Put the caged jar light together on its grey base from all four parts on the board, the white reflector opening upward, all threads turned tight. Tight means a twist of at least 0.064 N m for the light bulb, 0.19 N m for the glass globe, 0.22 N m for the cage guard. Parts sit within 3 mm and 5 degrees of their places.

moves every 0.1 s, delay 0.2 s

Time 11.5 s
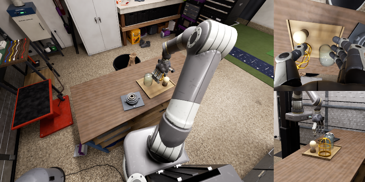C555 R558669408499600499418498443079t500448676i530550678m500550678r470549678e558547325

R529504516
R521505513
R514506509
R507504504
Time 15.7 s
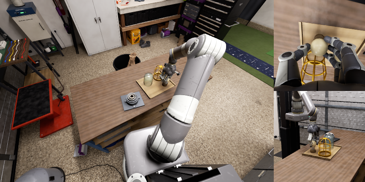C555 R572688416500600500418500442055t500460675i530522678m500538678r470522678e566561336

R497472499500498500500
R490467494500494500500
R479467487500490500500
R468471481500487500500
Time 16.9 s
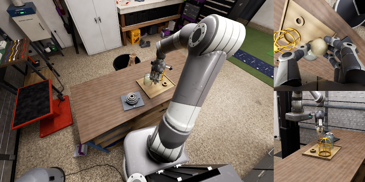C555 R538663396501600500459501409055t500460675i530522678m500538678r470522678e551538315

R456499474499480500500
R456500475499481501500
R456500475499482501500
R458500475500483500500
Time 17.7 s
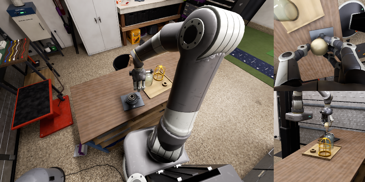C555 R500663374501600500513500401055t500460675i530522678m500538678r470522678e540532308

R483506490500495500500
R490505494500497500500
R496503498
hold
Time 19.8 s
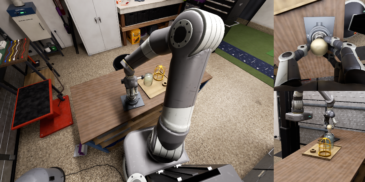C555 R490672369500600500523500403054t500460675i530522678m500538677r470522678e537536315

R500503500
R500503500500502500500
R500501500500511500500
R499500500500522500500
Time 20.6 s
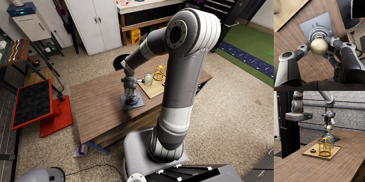C555 R490674369500600500471500404054t500460675i530523679m500538677r470521678e533535314

R500500501500551500500
R500500501500551500500
R501500501500551500500r500497499
R501500501500551500500
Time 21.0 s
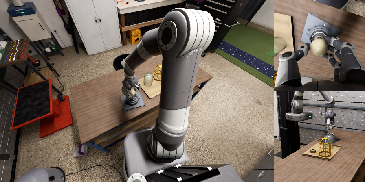C555 R490674369500600500411500454054t500460675i530523679m500538677r470521678e528534312

R501500500500552500500
R501500500500552500500
R501500500500551500500
R501500500500551500500
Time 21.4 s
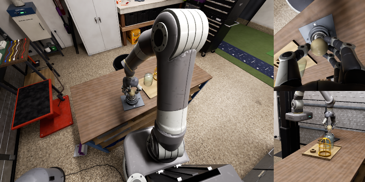C555 R490674369500600500405500531054t500460675i530523679m500538677r470521678e524533310

R501500499501552500500
R501500499501552500500
R501500499500551500500
R501500499500551500500
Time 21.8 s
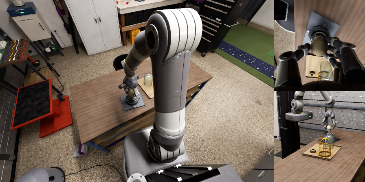C555 R491674369500600500455500590054t500460675i530523679m500538677r470521678e520533308

R500500499500551500500
R500500499500551500500
R500500499500552500500
R500500499500551500500
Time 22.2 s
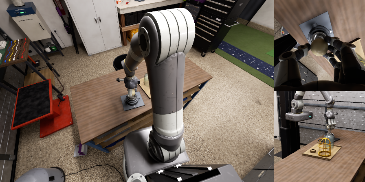C555 R490674368500600500542500591054t500460675i530523679m500538677r470521678e515533306

R500500499500551500500i500495498
R499500499500552500500
R499500499500551500500
R499500499500551500500
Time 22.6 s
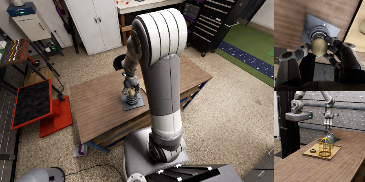C555 R490674368500600499590501543054t500460675i530522678m500538677r470521678e511533304

R499500499500551499500
R499500499500551499500
R499500500500551500500
R499500500500551500500
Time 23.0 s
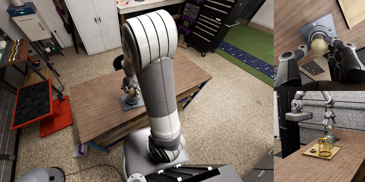C555 R490674368500600500594500466054t500460675i530522678m500538677r470521678e506533302

R499500500500552500500e490502496
R499500500500550499500
R499500500500540499500
R499500500500529500500
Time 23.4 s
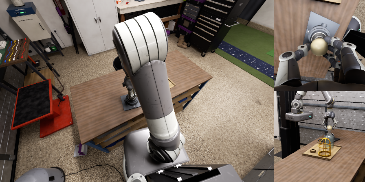C555 R490674369500600500542500409054t500460675i530522678m500538677r470521678e501534301

R499499500500515500500
R499499500500504500500
hold
hold
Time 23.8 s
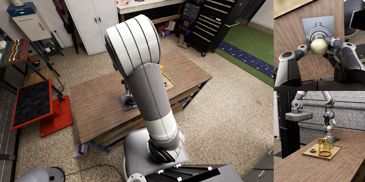C555 R490675368500600500515500401054t500460675i530522678m500538677r470521678e499535300

Rt500503500i500498500m500498500r500499500
Rt500501500i500499500m500499500r500499500
Rt500499500i500502500m500502500r500502500
R499500500t500497500i500503500m500503500r500503500
Rt500496500i500504500m500504500r500504500
R500500500500499500500t500491500i500512499m500508500r500512500
Rt500491500i500520499r500520500
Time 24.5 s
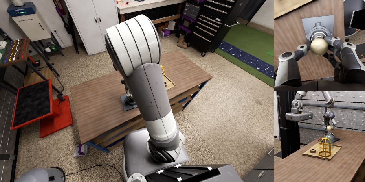C555 R490674369500600500516500401059t500458676i530525679m500540678r470523678e499535300

R500500500500499500500t500495500i500519499m500503500
Rt500501500i500510500m500499500
R500499500500498500500t500503500
R501500500500489500500
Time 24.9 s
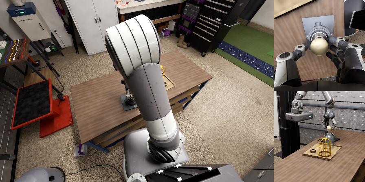C555 R490675369500600500517500401072t500451676i530544678m500546678r470541678e499535300

R501500500500478500500i500499500
R500500500500464500500
R500500500500454500500
R501500499500449500500
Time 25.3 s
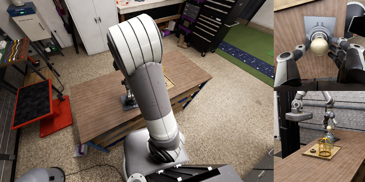C555 R490674369500600500540500408068t500453676i530545678m500545678r470544678e502534301

R501499499500448500500
R501499500500448500500
R501500500500449500500
R500500501500449500500
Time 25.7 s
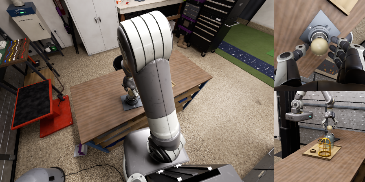C555 R490674368500600500593500464068t500453676i530544678m500545678r470544678e507533303

R500500500500448500500
R500499500500448500500
R501499500500449500500
R500500501500449500500
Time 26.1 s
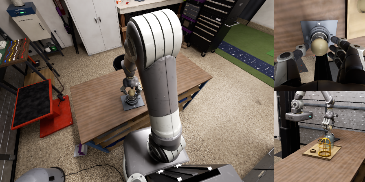C555 R490674368500600500591500542068t500453676i530544678m500545678r470544678e511533304

R500500500499449500500
R500500500499448500500
R500500500500448500500
R500500500500449500500
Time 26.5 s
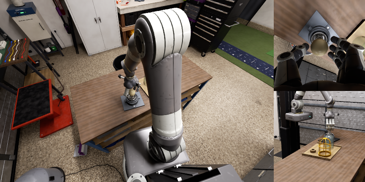C555 R490674369500600500524500597068t500453676i530544678m500545678r470544678e516533306

R501500500500449500500
R501500500500449500500
R500500500500448500500
R500499500499448500500
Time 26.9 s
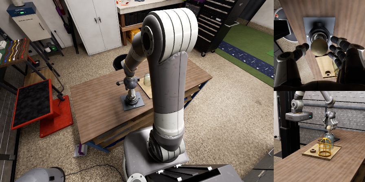C555 R490674369500600500456500590068t500453676i530544678m500545678r470544678e520533308

R500499500499449500500
R500500500500449500500
R500500500500450500500
R500500500500460500500
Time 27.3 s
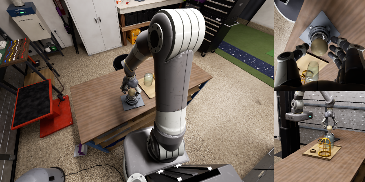C555 R490674368500600500402500522068t500453676i530544678m500545678r470544678e524533310

R500500500500472500500
R500500500500485500500
R500500500500495500500
hold
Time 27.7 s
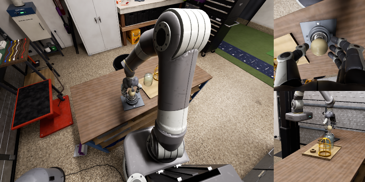C555 R490674369500600500403500477068t500453676i530544678m500545678r470544678e527534311

hold
Rt500504500i500496500m500496500r500496500
Rt500505500i500495500m500495500r500495500
Rt500505500i500495500r500495500
Rt500505500i500495500m500495500r500495500
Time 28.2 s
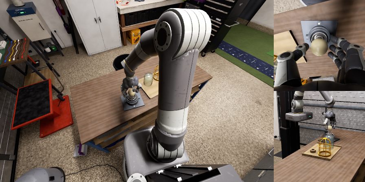C555 R490674369500600500403500476065t500454676i530543678m500543678r470542678e527534311

Rt500505500i500495500m500495500r500495500
Rt500501500i500495500r500495500
Rt500499500i500495500m500501500r500495500
Ri500495500m500501500r500495500
